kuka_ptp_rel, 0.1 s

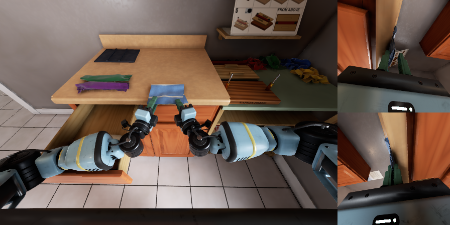R joints 99 32 -101 116 -30 -73 11, 579 -42 904, 96 29 0, 0 0 -100, 3. L joints 80 36 -80 117 -41 -60 1, 578 62 912, 95 -31 9, -9 2 100, 24. Torso joints 359. Base. Head 0 49. Camera 209 0 1257, 66 0 -75, 0 -100 0

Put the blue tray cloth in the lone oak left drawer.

R: GRIP(0.0)
L: PTP_REL {A1 0.07, A2 0.01, A3 0.06, A4 0.12, A5 0.18, A6 -0.05, A7 -0.16}
